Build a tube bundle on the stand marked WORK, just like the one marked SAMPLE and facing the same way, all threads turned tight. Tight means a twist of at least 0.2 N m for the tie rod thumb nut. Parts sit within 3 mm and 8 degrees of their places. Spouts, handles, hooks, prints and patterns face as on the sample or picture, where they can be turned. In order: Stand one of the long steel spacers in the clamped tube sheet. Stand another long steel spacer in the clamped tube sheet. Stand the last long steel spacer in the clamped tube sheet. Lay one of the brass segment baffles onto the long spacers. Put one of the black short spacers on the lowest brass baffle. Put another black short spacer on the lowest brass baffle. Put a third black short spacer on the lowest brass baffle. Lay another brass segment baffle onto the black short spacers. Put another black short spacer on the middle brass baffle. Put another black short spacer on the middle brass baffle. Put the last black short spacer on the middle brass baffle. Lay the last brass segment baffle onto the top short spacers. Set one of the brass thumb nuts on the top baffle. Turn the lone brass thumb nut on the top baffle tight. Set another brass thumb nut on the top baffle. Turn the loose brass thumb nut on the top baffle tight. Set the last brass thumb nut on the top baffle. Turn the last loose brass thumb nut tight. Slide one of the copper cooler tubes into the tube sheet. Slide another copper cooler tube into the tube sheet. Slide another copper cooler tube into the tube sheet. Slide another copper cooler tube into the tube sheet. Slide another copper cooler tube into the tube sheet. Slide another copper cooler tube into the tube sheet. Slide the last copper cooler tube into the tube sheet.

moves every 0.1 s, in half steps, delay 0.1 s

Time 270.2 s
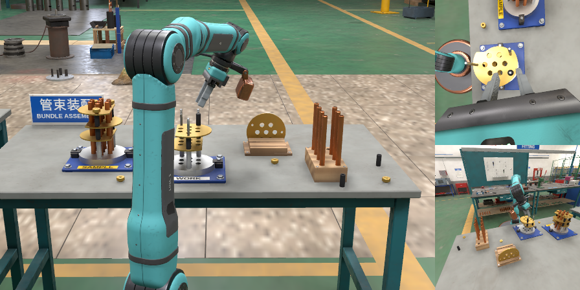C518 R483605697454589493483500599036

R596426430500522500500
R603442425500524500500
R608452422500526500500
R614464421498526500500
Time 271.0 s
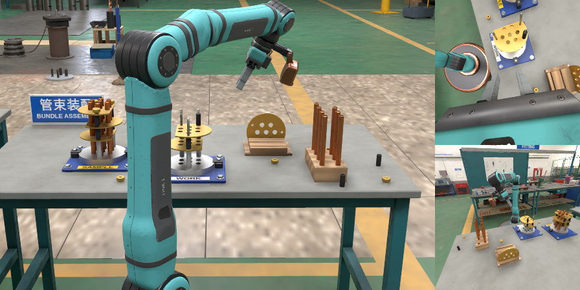C518 R515588675453588504508500600036

R625512429500528500500
R626522434498526500500
R627530438498524500500
R628540444498520500500
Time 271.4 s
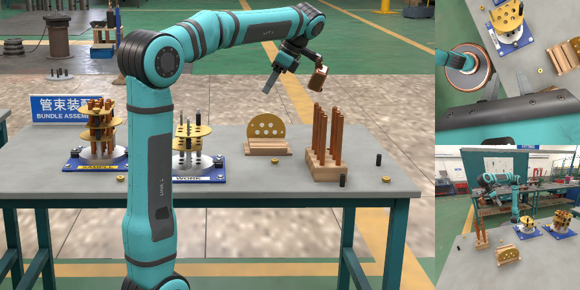C518 R535589664454588511523500597036

R627548450500516498500
R626558456500512498500
R623566461
R620576469
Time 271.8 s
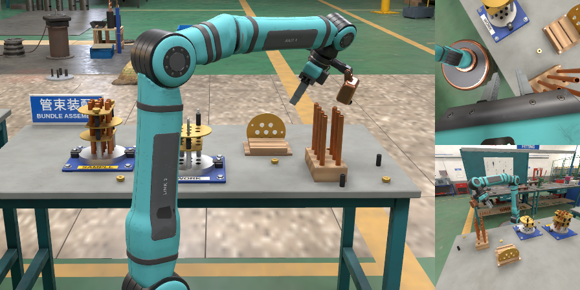C518 R552595657455588515532500595036

R616584475
R611592484
R603598490
R592606496
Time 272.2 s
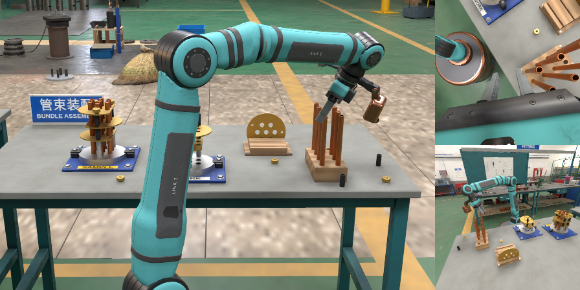C518 R574609652456588516534500594036

R581614503
R562620505
R544620506
R526604503
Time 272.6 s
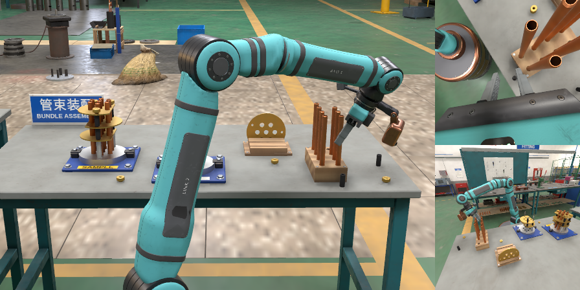C518 R586624652456588516534500594036

R512582500
R504550499
hold
hold
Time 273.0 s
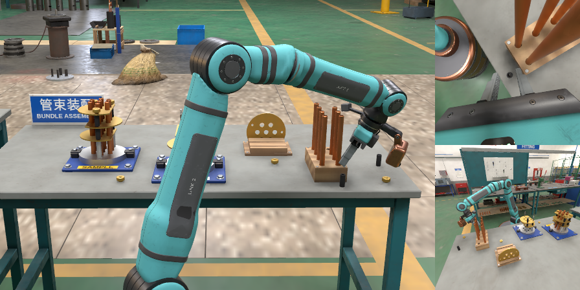C518 R591641653456588516534500594036

hold
hold
R498498498
R498500498
R498514498
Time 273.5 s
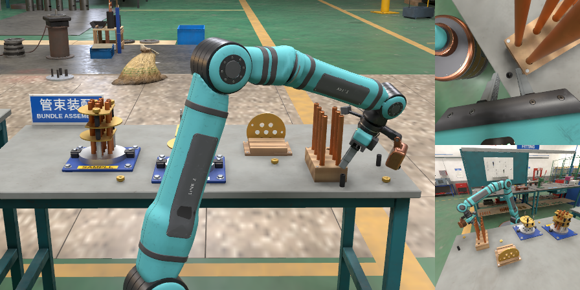C518 R591643653456588516534500594036

R498530498
R498548498
R498556498
R498548498
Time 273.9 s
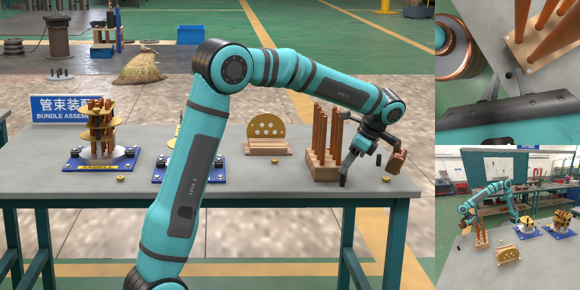C518 R591647653456588516534500594036

R500534498
R498518498
hold
hold
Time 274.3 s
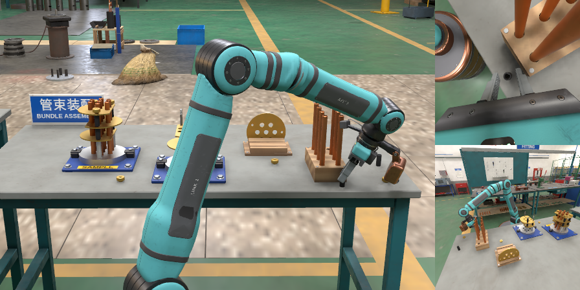C518 R591654653456588516534500594036

R500498498500500500464
hold
hold
hold
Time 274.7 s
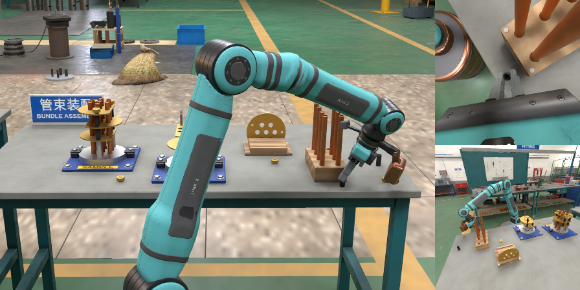C518 R591654653456588516534500594014

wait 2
R498478500
R498454500
R498418498
R496390497
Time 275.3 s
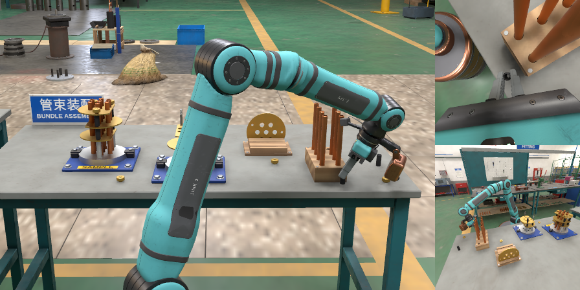C518 R591652653456588516534500594014

R492370499
R482364499
R463364503
R442370506
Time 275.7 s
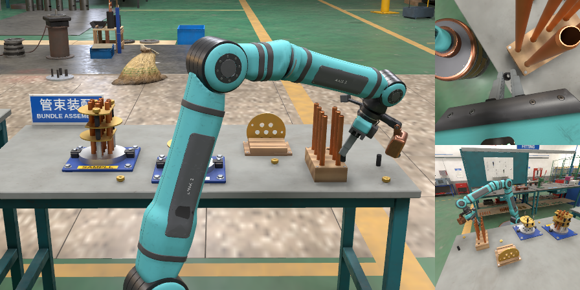C518 R590634653456588516534500594014

R421382512
R404396515
R389412520
R378426524
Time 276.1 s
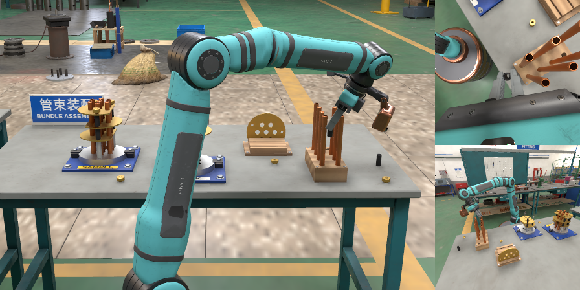C518 R577613656456589516534500594014

R371440529
R368452533500498500500
R366464534500492500500
R363474536500484500500
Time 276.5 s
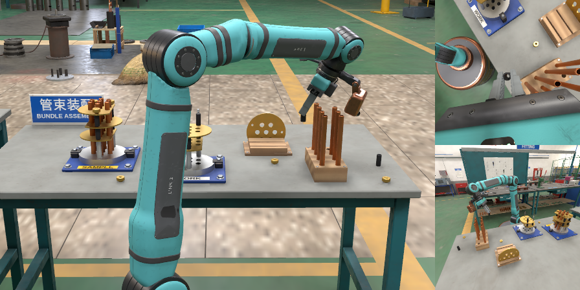C518 R560604660456589516534500594014

R361480538502476502500
R361488540502472502500
R362492544502476502500
R362496546500484500500
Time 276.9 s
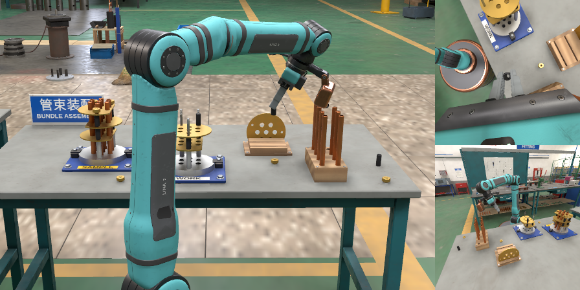C518 R535601668454588510522500598014

R363500548
R365502551
R364504552
R366506555
